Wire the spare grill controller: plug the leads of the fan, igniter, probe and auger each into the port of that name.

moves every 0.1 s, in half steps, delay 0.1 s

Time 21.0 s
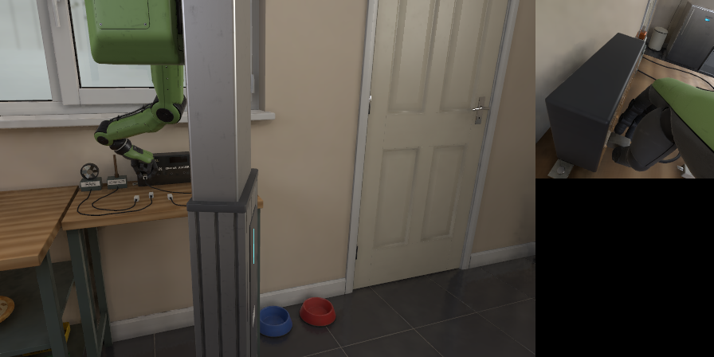C516 R381593578491594532595499530016t514531624i523562626m505562625r490543555e423523526

R523462465504498494500r500499505
R543478449504498494500r500499506
R561494437502496496500i500500499r500499505
R568502430500494496500r500499504
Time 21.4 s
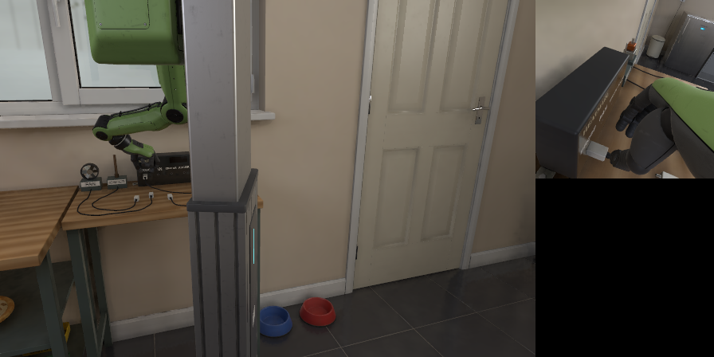C516 R386586571495594534595494531025t515527624i523567626m506567625r490541562e431524526

R570502428
R570504428498496500500r500500501
R568508428496496502500
R565516433494498504500
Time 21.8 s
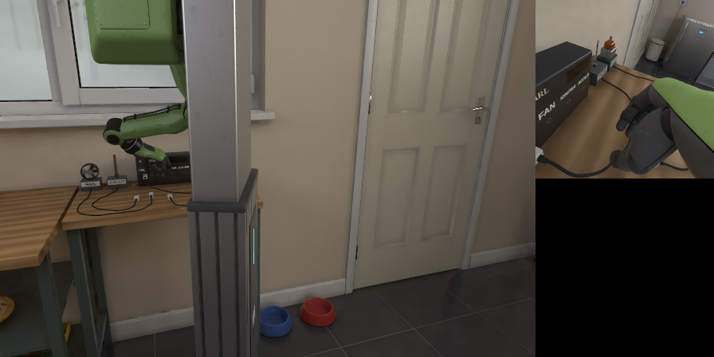C516 R401587556495594534594493535025t515527624i523567625m506567625r490540566e449525522

R559522441492498504500
R547522451492498504500
R533518463494500504500
R518512480496500502500
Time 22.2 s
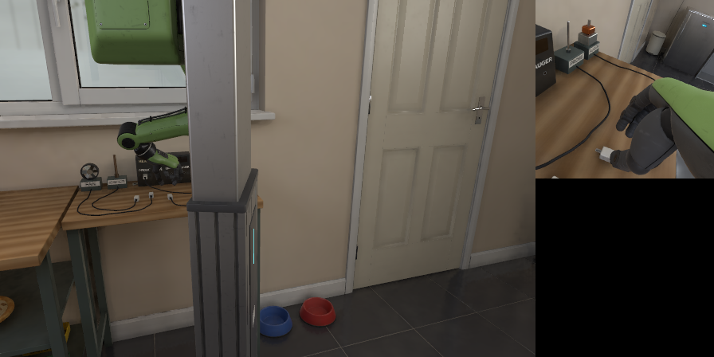C516 R413590543491595529593498537025t515527624i523567625m506567625r490540566e462523517

hold
hold
hold
hold
R494510508500500498500
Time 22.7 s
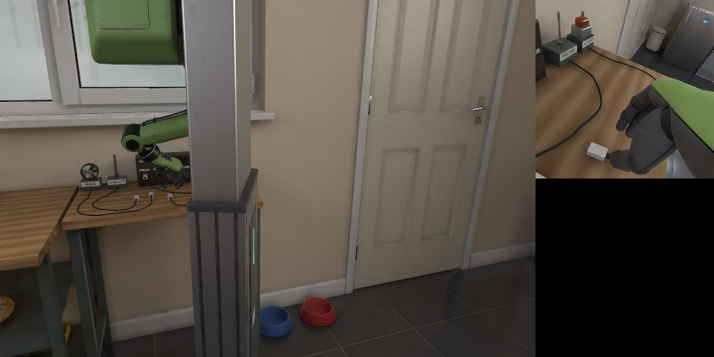C516 R415592541490596527593499537025t515527624i523567625m506567625r490540566e465523516

R490522518
R488532520498498496500
R490538520496498496500
R494536514496500496500
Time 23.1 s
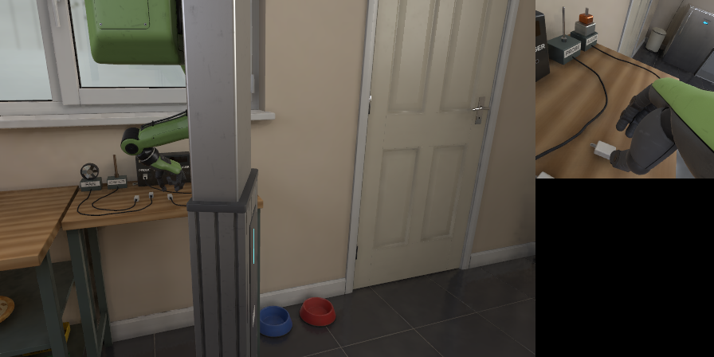C516 R414596544491596526593498537025t515527624i523567625m506567625r490540566e462525516

R498532506496500498500
R498520502
R500510500
hold
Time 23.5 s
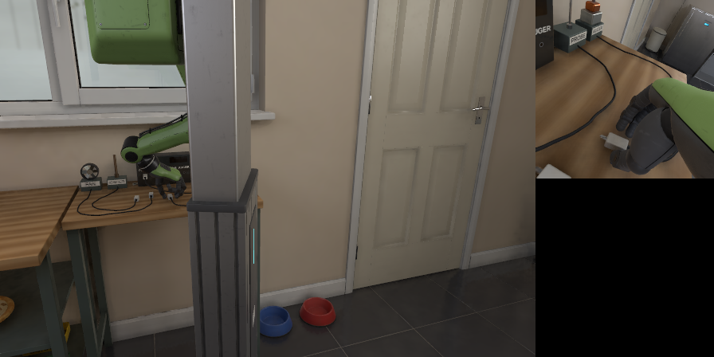C516 R413602545493597524593498537025t515527624i523567625m506567625r490540566e458527515

hold
hold
R498500500t500505500i500496500m500495500
hold
R498502502t500505500i500496500m500495500
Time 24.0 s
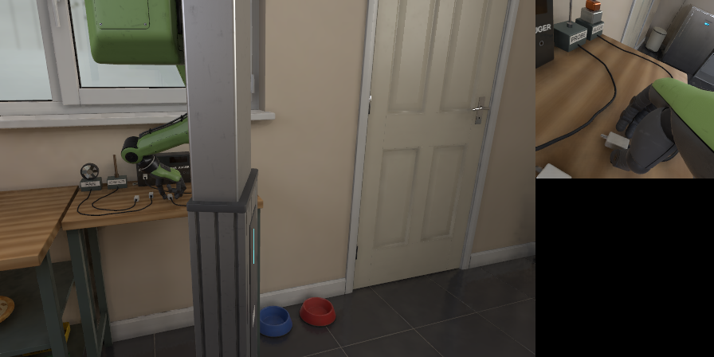C516 R413603546493597523593498537021t515529624i523565625m507564625r490540566e458527515

Rt500505500i500496500m500495500
Rt500504500i500496500m500495500
Rt500505500i500496500m500495500
R498502500t500500499i500498500m500501500
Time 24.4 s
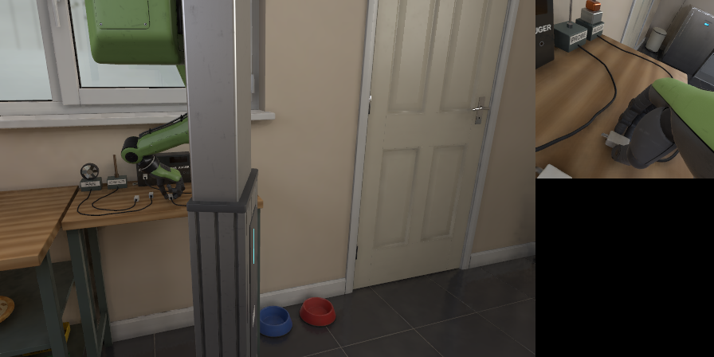C516 R413603546493597524593497537013t515533625i523561625m507560626r490540566e458527515

Rt500508497i500498499m499497498
Rt501515495i499495498m499494497r500500497
Rt502520493i499492497m499490496
Rr500500497
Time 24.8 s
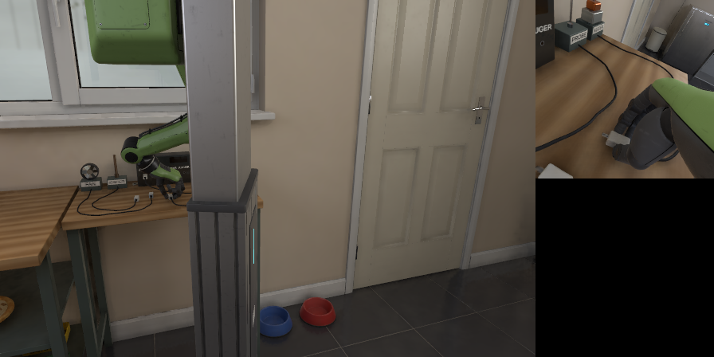C516 R413603546493597523593498537011t515535624i524560625m506560625r490540564e458527515

Rt502517494r500500497
hold
Rr500500497
R500496502
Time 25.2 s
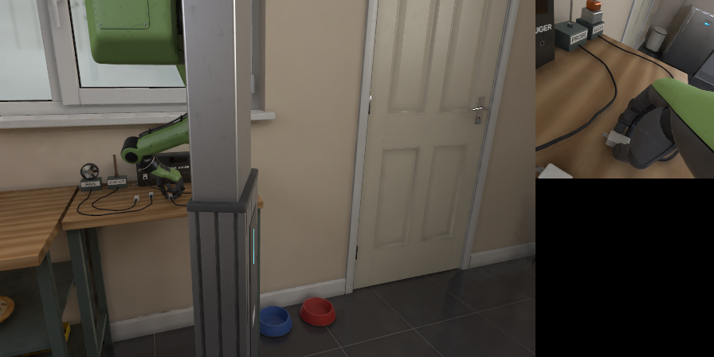C516 R413603546493597523593498537010t515535624i524560625m506560625r490541561e458527515

R500490504502500498500i498492497r500501497
R502478514504500496500t501515495i498493498m500492497
R503466526508498492500t501512496i499495498m500494497r500501498
R505466548510500484500r500501498
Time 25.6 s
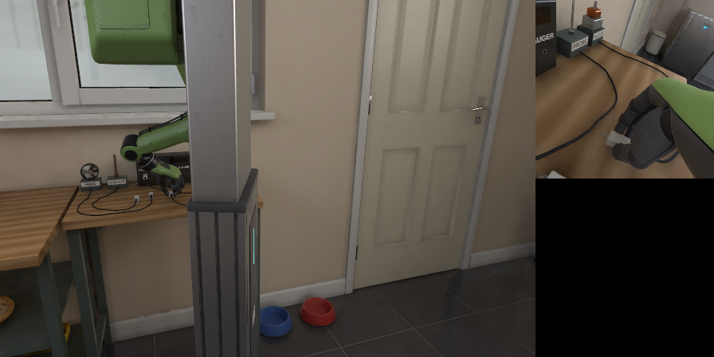C516 R413601547494597525593496537010t515535624i523560625m506560625r490541558e458526516

R508474570510504478500
R510484586509508474500r500501499
R510490592507508476500
R512492588506508480500t501513496i499494498m499493497
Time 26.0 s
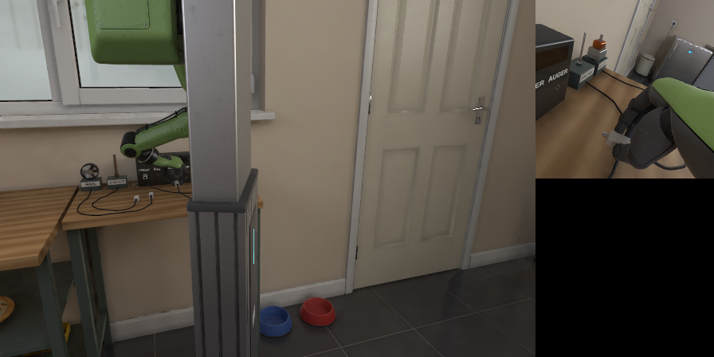C516 R416595563512594532591478534010t515535624i523560625m507560625r490543556e451524522

R512492580504508484500t501515495i499493498m499492497
R509494564502506488500t501517495i499492498m499491497
R507494546502504494500t502517494
R505496526502502496500m500491496
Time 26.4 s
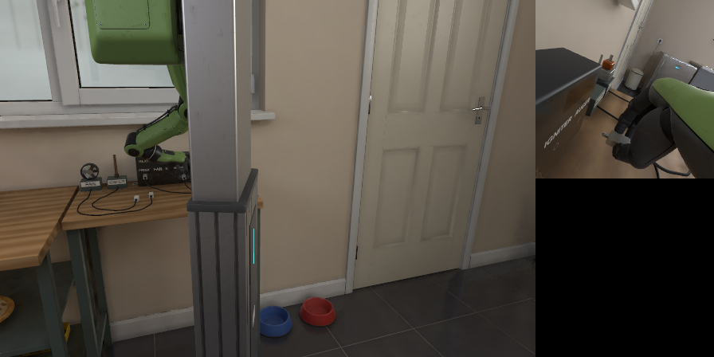C516 R418594579523592532590467528010t515535624i524560625m506560625r490543556e441522528

R502498512t501512496i499494498m500493497
R502498504
hold
Rm500494497
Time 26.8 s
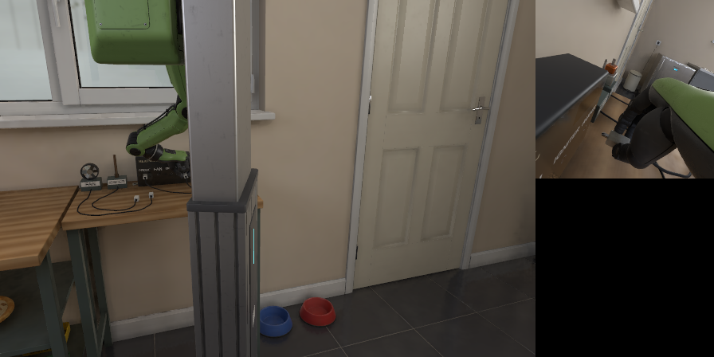C516 R419594581524591533590466528010t515535624i524560625m506559625r490543556e439521529

hold
hold
R496500510498496500500
R492502522494492500500
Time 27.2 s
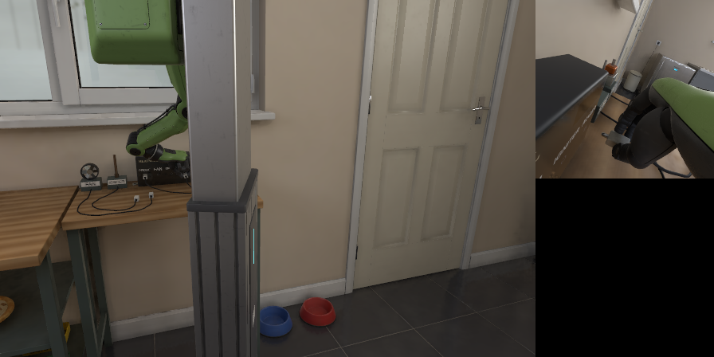C516 R419594582524591533590466528010t515535624i524560625m507560625r490543556e440521529

R491500524496492500500
R492500518
R494500514500500502500
R496500510
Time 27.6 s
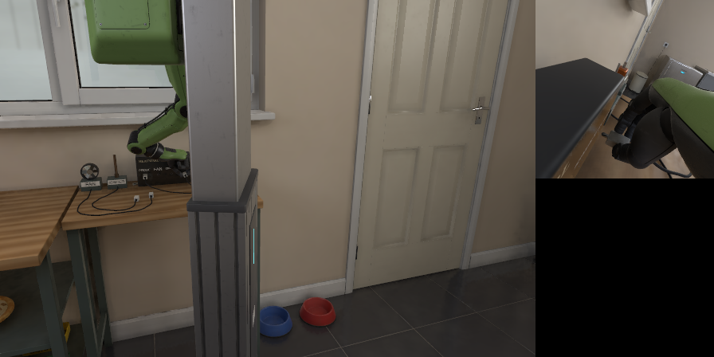C516 R417594586523592531589467532010t515535624i524560625m507560625r490543556e438520531

R496498508
R494498508t501513496m499493497
hold
Rt502515495i499493498m499492497
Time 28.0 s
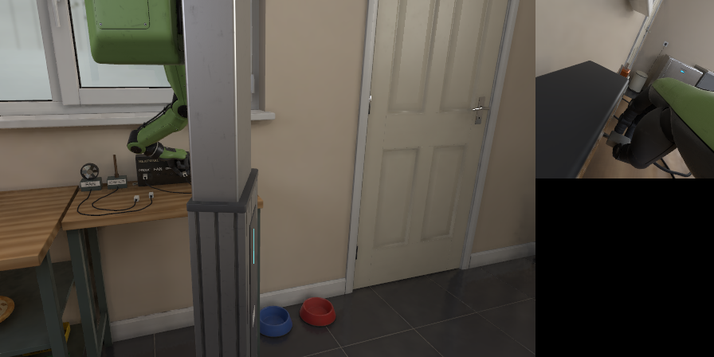C516 R416594587522592531589468532010t515535624i523560625m506560625r490543556e436520531

Rt502517494i499492497
Rm500491496
Rt503521492i498490496m500489495
R496500506500498502500t504528488i498486495m499486493
R492500508t504529487
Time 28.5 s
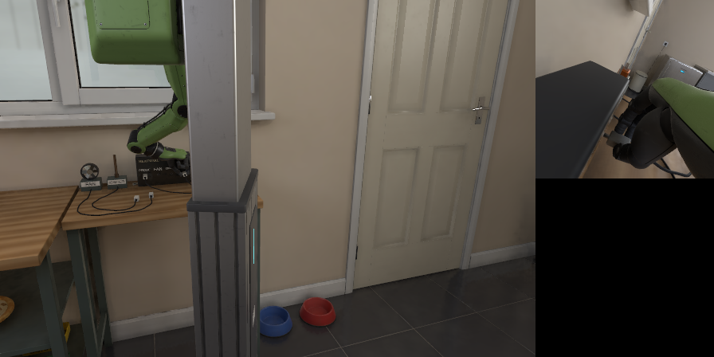C516 R416594588522592531589468532010t515535624i523560625m507559625r490543556e436520531

R490500512i498485494m499485493
R488500514500500502500
R486502516
R486502518500498504500
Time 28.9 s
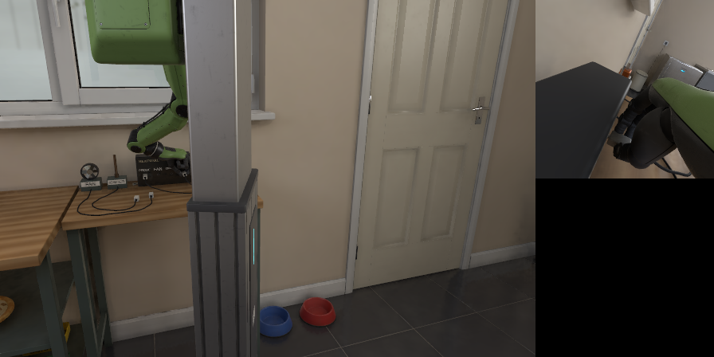C516 R416594588522593531589468532009t514536624i523560625m507559625r490543556e435520531

R486500520
R488500518
Rt505529487i498486495m498485493
R488500514
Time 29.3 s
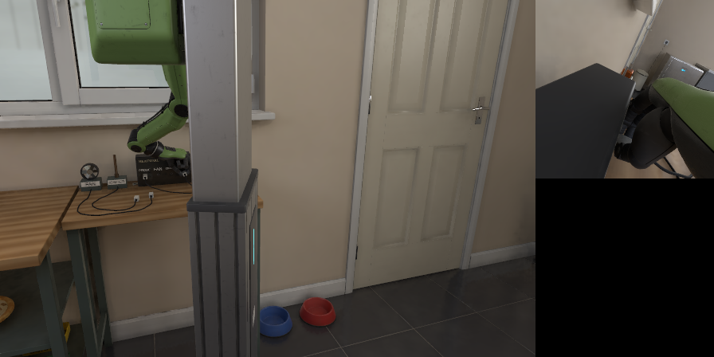C516 R416594590522593530590469532009t513536624i523560625m507560625r490543556e434520532

R494500508
R500500500500498500500
R502500494500498498500
R504500492
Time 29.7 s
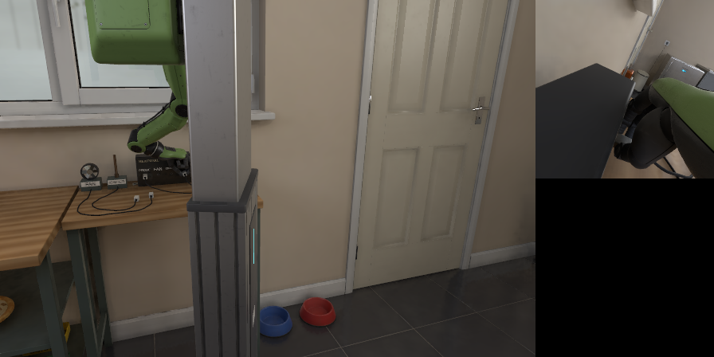C516 R416594590522593531589468532009t513536624i524560625m506560625r490543556e434520532

R504500492
hold
hold
R500500498t501515495i498493498m499492497
R498498502t499500500i500499500m500499500
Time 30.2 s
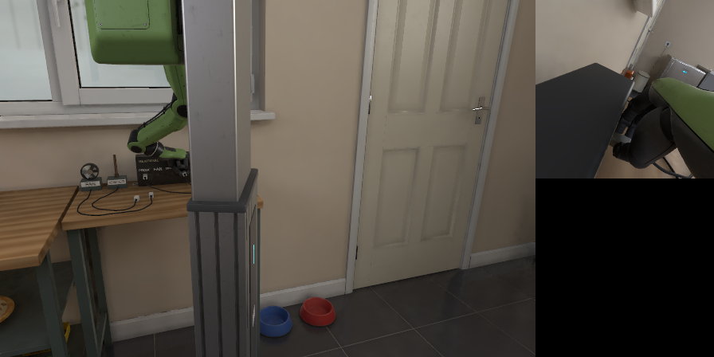C516 R416594589522593531589468533009t515536624i524560625m506560625r490543556e436520532

Rt500499500i500501500m500501500
R500498498t501498500i500503500m500503500
R500490494502500498500t501497500i500504500m500504500
R502480490504500496500t501494500i500506500m500506500r500499502
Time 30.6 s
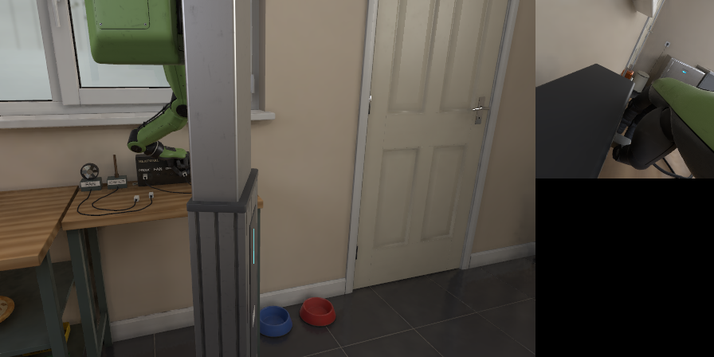C516 R416594589522593531589468533014t514533624i524562625m506561626r490543556e435520532

R498468478504500496500t500494500i500503500r500499505
R489462462502500496500t500496500r500499506
R475474441502502504500r500499506
R460492423502504514500r500499505
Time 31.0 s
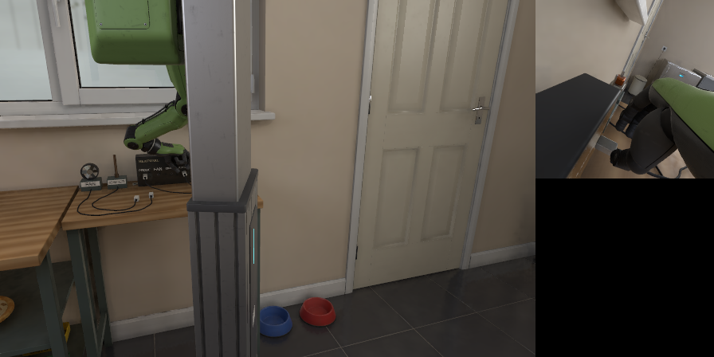C516 R415588585524591533588465532025t515527624i524567625m506567626r490542560e439519532

R454502413500500522500r500499504
R454502411501498528500
R456502413501498534500
R456504413499502534500
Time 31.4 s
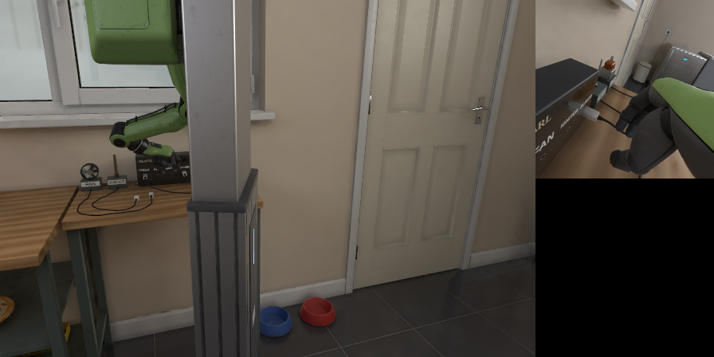C516 R405587567511593534592478532026t515527624i524567625m506567626r490540566e443523527

R452506413495504532500
R452508415493508528500
R454516419490510522500
R456522427488512516500
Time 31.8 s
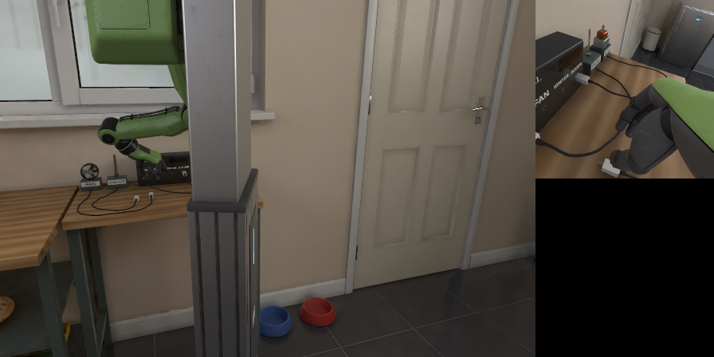C516 R395587549489594532596501529026t515527624i524567625m506567626r490540566e446528518

R463522439488510512500
R473516455492508508500
R485510474
R496504490498502500500
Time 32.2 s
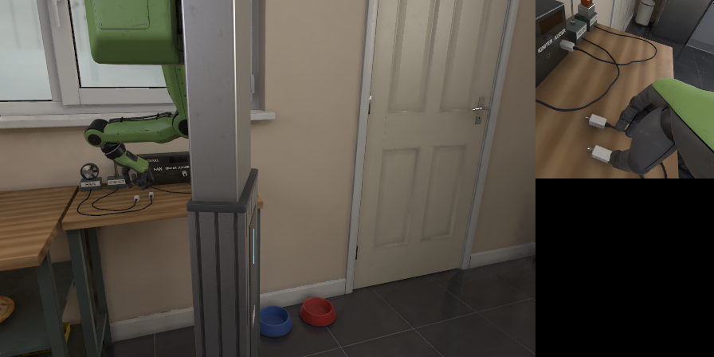C516 R387591536482595526597512521026t515527624i524567625m506567626r490540566e441532510

hold
hold
R496510508498500496500
R492522518498502490500
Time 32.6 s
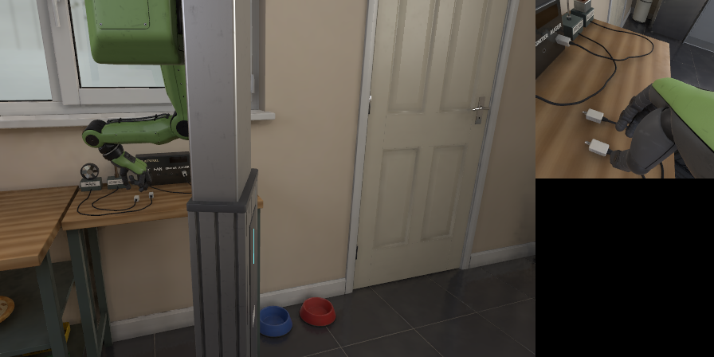C516 R386592535483595526597512520026t515527624i524567625m506567626r490540566e440533509

R493532524496504486500
R492536522494504486500
R494536514494504488500
R498532506494504490500
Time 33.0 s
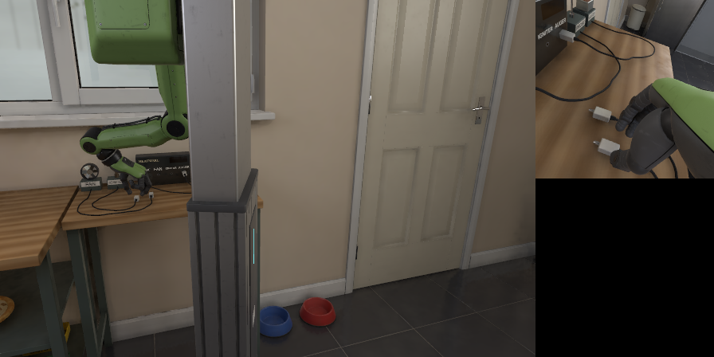C516 R385598539492597523598504518026t515527624i524567625m506567626r490540566e433533510

R500520502
R498508502498500498500
R500502502
hold
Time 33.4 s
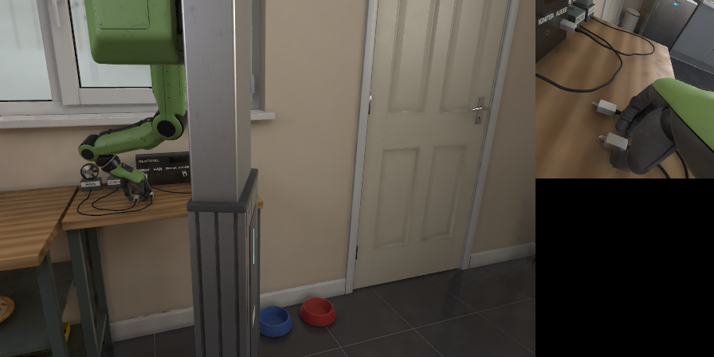C516 R385603540497598520599500516025t515527624i524567625m506567625r490540566e428533509

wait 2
R500502502t500505500i500495500m500495500
R498502504
Rt500505500i500495500m500495500
Rt500505500i500494500m500495500
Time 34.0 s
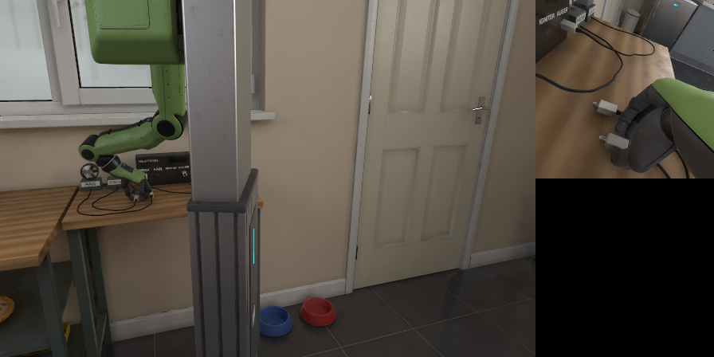C516 R385603540497598520599500516019t515530624i524563626m506564625r490540566e427533509

Rt500504500i500495500m500495500
Rt500502500i500494500
R500492500502500500500t500505498i499497499m500499499
R500480502t501513496i499495498m499496498r500500498
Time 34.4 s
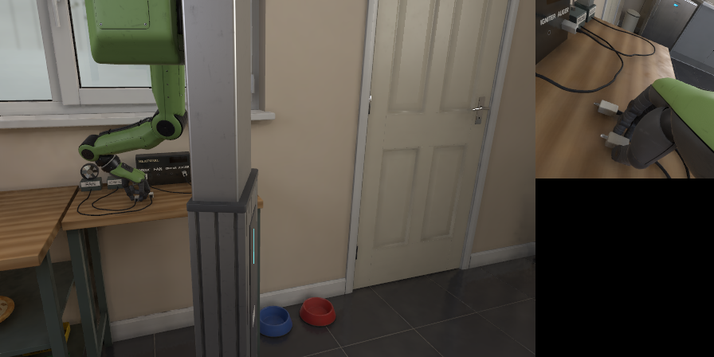C516 R385603541497598520599500516012t515532625i524559626m507560625r490540566e427533509

R504462508506494504500t502520493i498493497m499494497r500500497
R512448516510490510500i498492496m499492496
R529444537514486506500t502513496i498493497m500494497r500500497
R541452561514484498500t502513496i499492497m500493497r500500497
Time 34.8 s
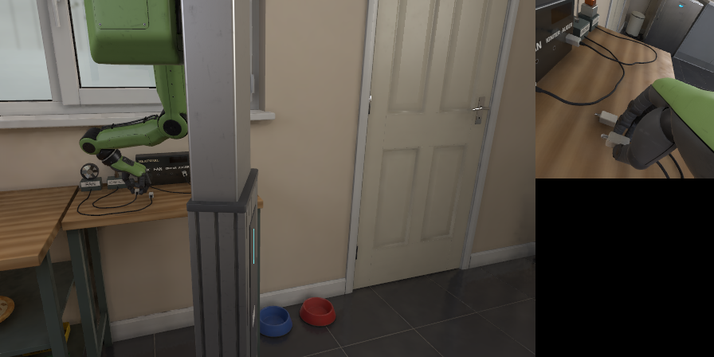C516 R386596543493597524598502520010t515534624i524559626m506560625r490540563e433532512

R550472577512486484500m500494498
R552486585507492474500r500500497
R552492589503496468500
R552494587501500466500
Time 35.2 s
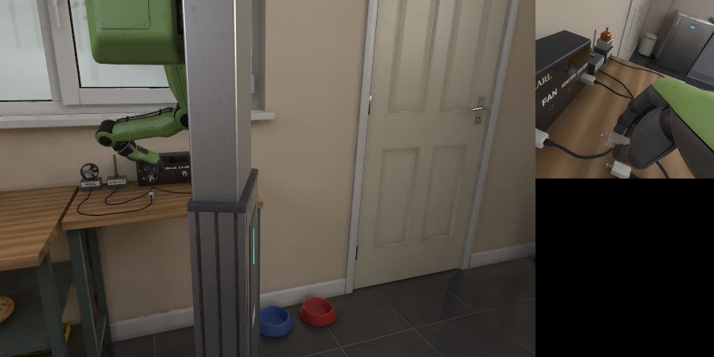C516 R396589558499595532595491529010t515534624i524559625m506560625r490540560e440527521

R546504579497504472500t502515495m500493497r500501498
R533514567496506480500t502517494i498491497m500492496
R519522544496504490500t502518494i498490497m499491496r500501498
R506524522496502498500r500501499
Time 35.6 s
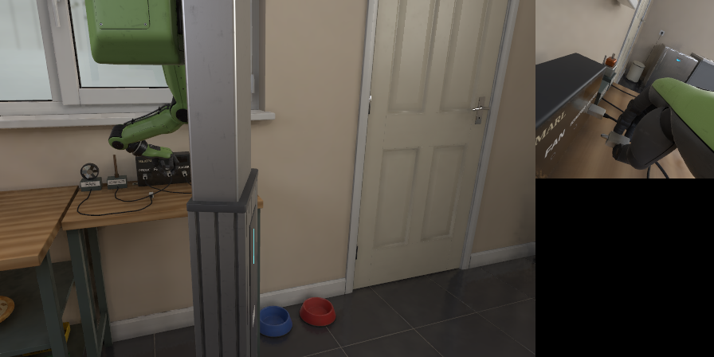C516 R406590575519593530592472528010t515534624i524559625m507560625r490541557e435523528

R502518506r500501499
R500508502t502513496i498493498m500494498r500501499
hold
R500500500500498500500
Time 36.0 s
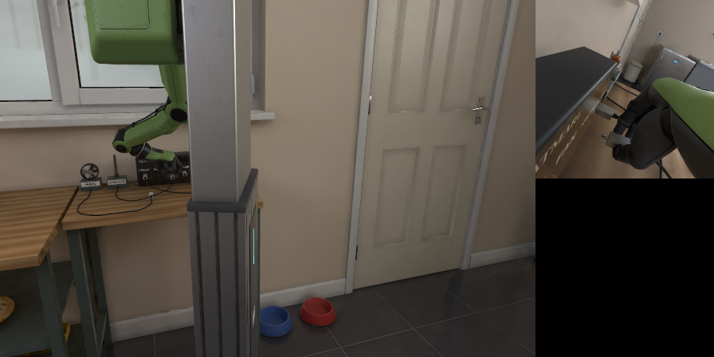C516 R407594578520594527592472528010t515534624i524559626m506560625r490542556e432523528

Ri499492497
hold
R498498500
R494500510502504502500
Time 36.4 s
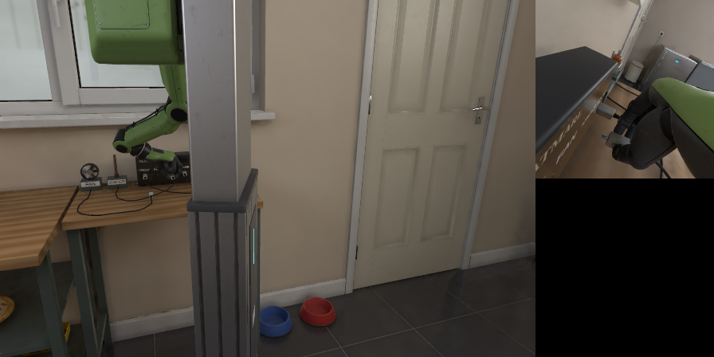C516 R407594578520594527592472528010t515534624i524559626m506560625r490543556e432523528

R490500520502506502500
R491500524502504502500
R492500520
R494498514500500502500
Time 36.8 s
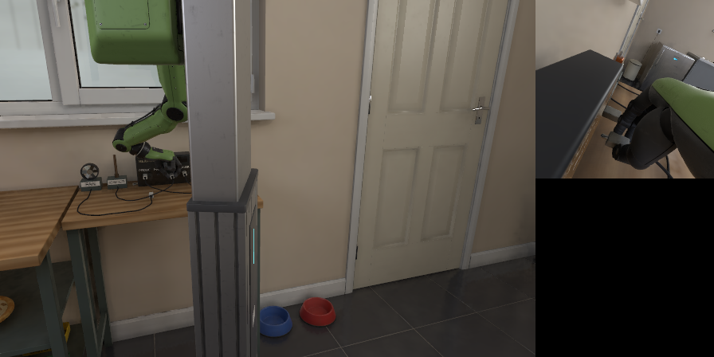C516 R406594581520594528593473525010t515534624i524558626m506560625r490543556e429522529

R496498510
R496500508
R496500506
Rt502515495i498492497m500493497
